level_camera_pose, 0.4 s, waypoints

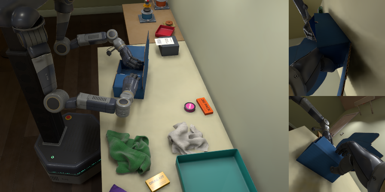R -62 953 1069, 23 70 68, -1 -69 72, 56, tips 15 12 124, 21 82 125, 4 83 125, -13 83 122, -27 83 111. L -34 1003 1299, 82 58 -4, 6 -2 100, 0, tips 12 -40 125, 23 -52 125, 3 -52 124, -12 -52 122, -28 -51 109. Base. Camera 1034, 0 69 72, 100 0 0
R484738517523570568499431572056t500500500i500500500m500500500r500500500l500500500 L492751575582558496506498600000t500500500i500500500m500500500r500500500l500500500 B500500500

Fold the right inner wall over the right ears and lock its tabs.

R485739518522576561498438578049t500501500i501495500m500494500r500495500l500496499 L492754575583556495507498600000t507467484i498513494m501507496r500503499l501501500
